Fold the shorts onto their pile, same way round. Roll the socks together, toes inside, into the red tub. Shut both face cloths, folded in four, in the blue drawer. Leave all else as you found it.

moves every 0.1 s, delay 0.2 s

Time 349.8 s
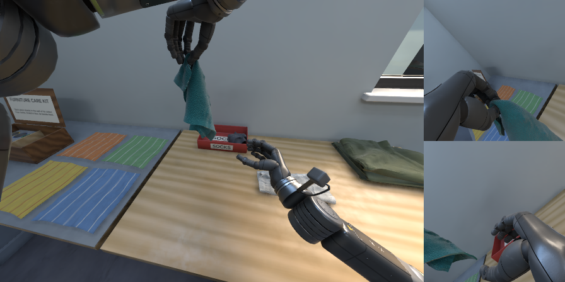C535 R525569335418500557557490582057t515511624i521583625m504583625r488583622l472585609e609606250 L486508349470591529566542437000t514455621i520440626m503440626r488448622l473446609e450494282 E509526

hold
hold
hold
hold
hold
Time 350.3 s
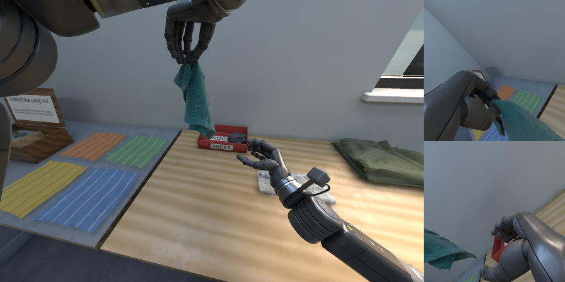C535 R525569335418500557557490582057t515511624i521583625m504583625r488583622l472585609e609606250 L486508349470591529566542437000t514455621i520440626m503440626r488448622l473446609e450494282 E509526

hold
hold
hold
hold
hold
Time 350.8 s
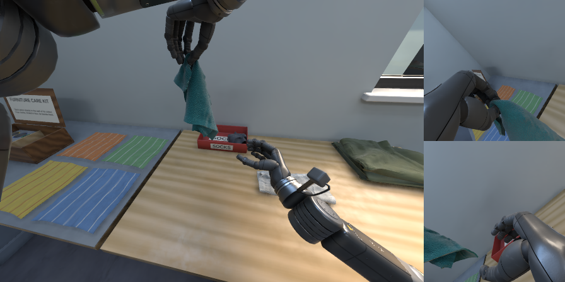C535 R525569335418500557557490582057t515511624i521583625m504583625r488583622l472585609e609606250 L486508349470591529566542437000t514455621i520440626m503440626r488448622l473446609e450494282 E509526

hold
hold
hold
hold
hold
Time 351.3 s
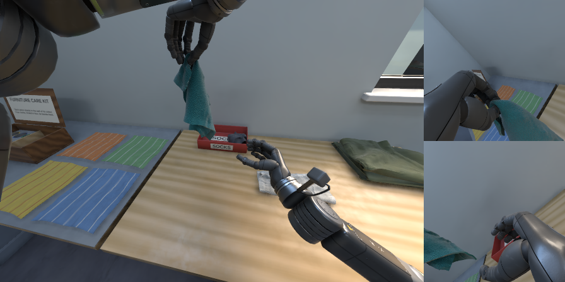C535 R525569335418500557557490582057t515511624i521583625m504583625r488583622l472585609e609606250 L486508349470591529566542437000t514455621i520440626m503440626r488448622l473446609e450494282 E509526

hold
hold
hold
hold
hold
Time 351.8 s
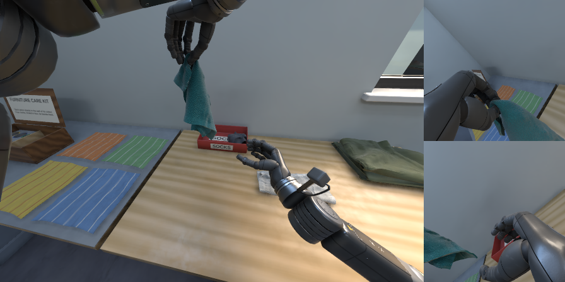C535 R525569335418500557557490582057t515511624i521583625m504583625r488583622l472585609e609606250 L486508349470591529566542437000t514455621i520440626m503440626r488448622l473446609e450494282 E509526

hold
hold
hold
Re506491503
Re513479506
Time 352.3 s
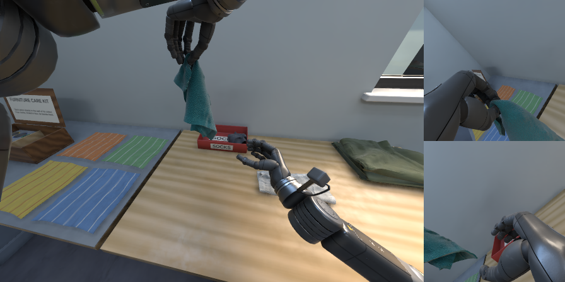C535 R525569335418500557557490582057t515511624i521583625m504583625r488583622l472585609e609606250 L486508349470591529566542437000t514455621i520440626m503440626r488448622l473446609e450494282 E509526

R499499499e516472508
Re516470509
Re514470508
Re512470508
Re509471507
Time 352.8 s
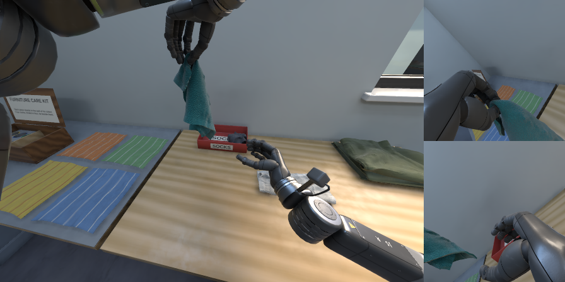C535 R525569335418499557557490581057t515511624i521583625m504583625r488583622l472585609e615596253 L486508349470591529566542437000t514455621i520440626m503440626r488448622l473446609e450494282 E509526

hold
hold
hold
hold
hold
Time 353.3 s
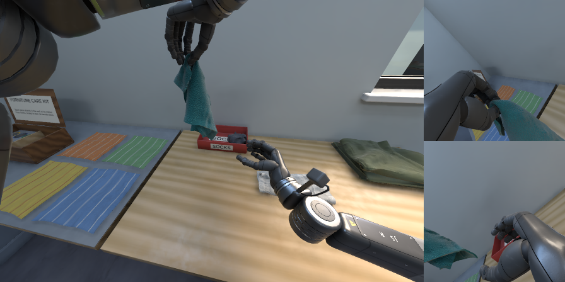C535 R525569335418499557557490581057t515511624i521583625m504583625r488583622l472585609e618586256 L486509349470591529566542437000t514455621i520440626m503440626r488448622l473446609e450494282 E509526

hold
hold
hold
hold
hold
hold
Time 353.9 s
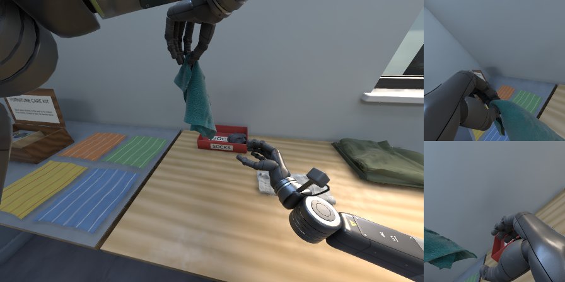C535 R525569335418500557557490582057t515511624i521583625m504583625r488583622l472585609e618586256 L486509349470591529566542437000t514455621i520440626m503440626r488448622l473446609e450494282 E509526

hold
hold
hold
hold
hold
hold
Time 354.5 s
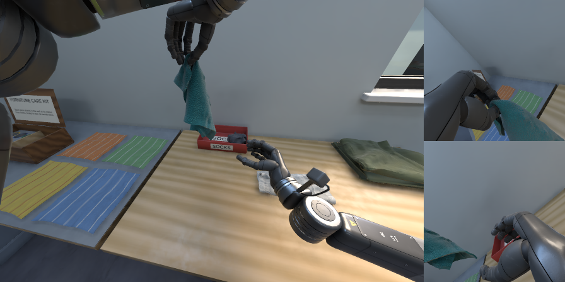C535 R525569335418500557557490582057t515511624i521583625m504583625r488583622l472585609e618586256 L486509349470591529566542437000t514455621i520440626m503440626r488448622l473446609e450494282 E509526

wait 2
R499497499 L498497498
R499492499e495510495 L498492497e500498501
R499485498e489518489 L498485497e500492500
R499479497501500500500e484517485 L498479497501500500500e501485498
R498474497e481511486 L499474496e503481497
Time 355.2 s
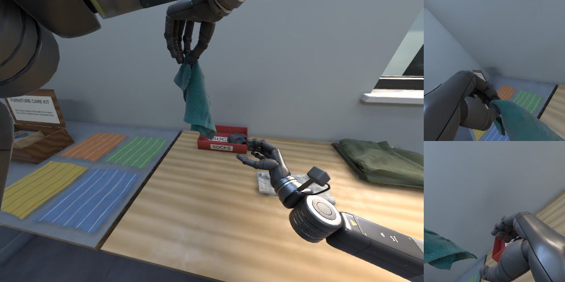C535 R525569336418500557557490582057t515511624i521583625m504583625r488583622l472585609e618588256 L486508349470591529566542437000t514455621i520440626m503440626r488448622l473446609e450495283 E509526

R498471499e479507488 L499470497e505481498
R499472500e480501490 L499472499e505481499
R499475500e483496490 L499476501e503482499
R499478500e485493490 L499478501e502482499
R499478499e485492491 L499478500e502481499
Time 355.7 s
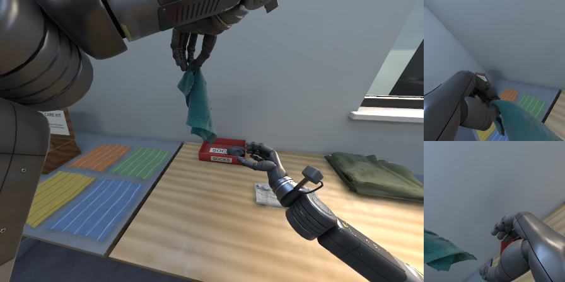C532 R526569343418499557557489581057t515511624i521583625m504583625r488583622l472585609e610607257 L487508356470590530565543438000t514455621i520440626m503440626r488448622l473446609e452499289 E509526

R499478499e485492491 L499478499e501482499
R499476499e484492493 L499477499e502482499
R499477500e485491494 L498477500e502482499
R499479500e485491493 L498479500e502482499
R499480500e484491493 L499480500e502482500
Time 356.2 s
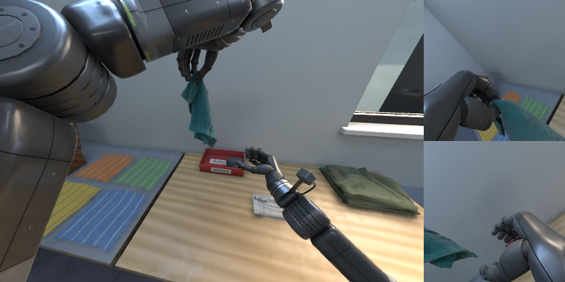C529 R527570349418499557557489581057t515511624i521583625m504583625r488583622l472585609e603616258 L488510362470590530565543438000t514455621i520440626m503440626r488448622l473446609e455503294 E509526

R499480499e483491493 L499480500e502482500
R499479499e481492493 L499479500e502482500
R499480499e478493493 L499480499e501482501
R499484500499500500500e477495491 L499484499e499483502
R499490500e476500491 L499490500e499487502
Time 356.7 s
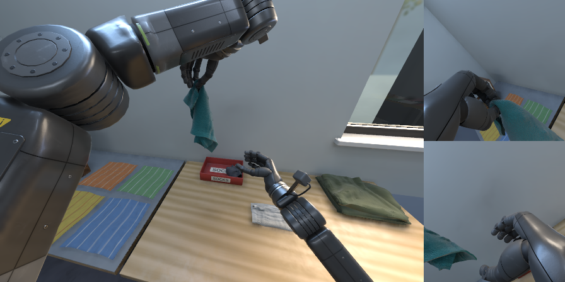C527 R528572353418499557557489581057t515511624i521583625m504583625r488583622l472585609e596623258 L489512367470590530565543438000t514455621i520440626m503440626r488448622l473446609e456506298 E509526

Re481505494
L499499499499500500500
hold
hold
hold
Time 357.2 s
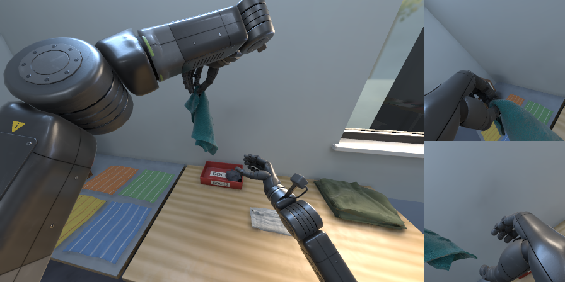C527 R528575354418500557557490582057t515511624i521583625m504583625r488583622l472585609e587629256 L489515368469591529565542437000t514455621i520440626m503440626r488448622l473446609e456507299 E509526

hold
hold
hold
hold
hold
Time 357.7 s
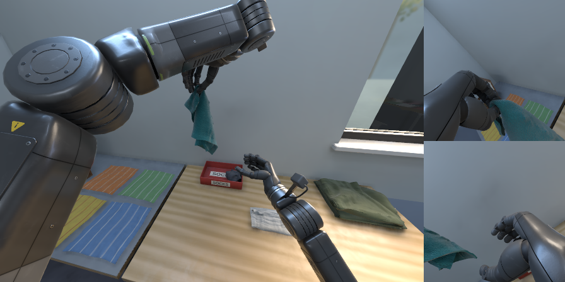C527 R528575354418500557557490582057t515511624i521583625m504583625r488583622l472585609e586629256 L489514368469591529565542437000t514455621i520440626m503440626r488448622l473446609e456506299 E509526

hold
hold
hold
hold
hold
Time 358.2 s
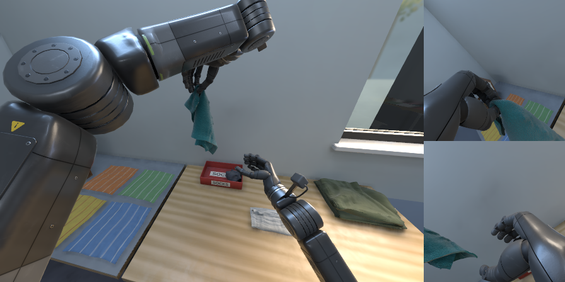C527 R528575354418500557557490582057t515511624i521583625m504583625r488583622l472585609e586629256 L489514368469591529565542437000t514455621i520440626m503440626r488448622l473446609e456506299 E509526

hold
hold
hold
hold
hold
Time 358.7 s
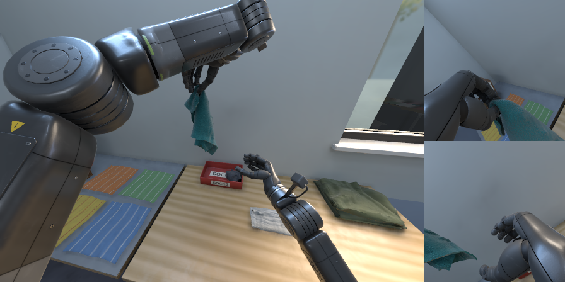C527 R528575354418500557557490582057t515511624i521583625m504583625r488583622l472585609e586629256 L489514368469591529565542437000t514455621i520440626m503440626r488448622l473446609e456506299 E509526

hold
hold
hold
hold
hold
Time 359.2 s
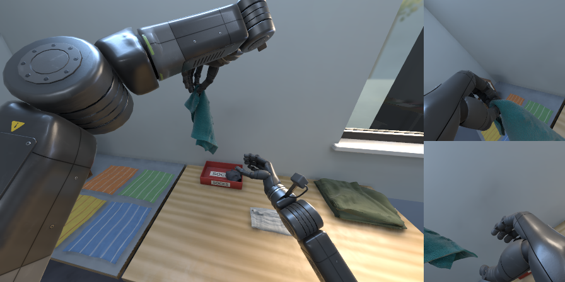C527 R528575354418500557557490582057t515511624i521583625m504583625r488583622l472585609e586629256 L489514368469591529565542437000t514455621i520440626m503440626r488448622l473446609e456506299 E509526

hold
hold
hold
R498499500501500500500t500501500i500499500
R495502506505497500500t500505500i500495500m500495500r500495500l500495500
R491505512509494500500
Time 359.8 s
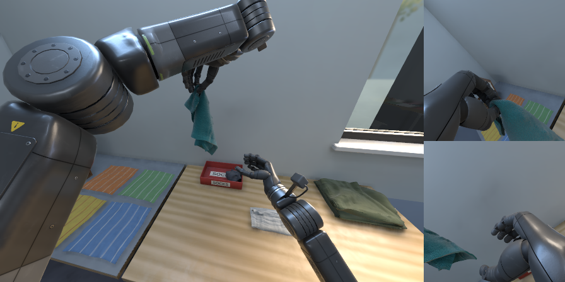C527 R528575354418500557557490582057t515511624i521583625m504583625r488583622l472585609e586629256 L489514368469591529565542437000t514455621i520440626m503440626r488448622l473446609e456506299 E509526

R490506516510492501500t500505500i500495500m500495500r500495500
R490506517511492501500i500498500m500499500r500497500l500498500
R490506517511492501500t501513498i500494499m500497499
R490506516511493501500t500501500i500499500m500499500
R490506516511493501500t500509499i500494500m500496500l500499500
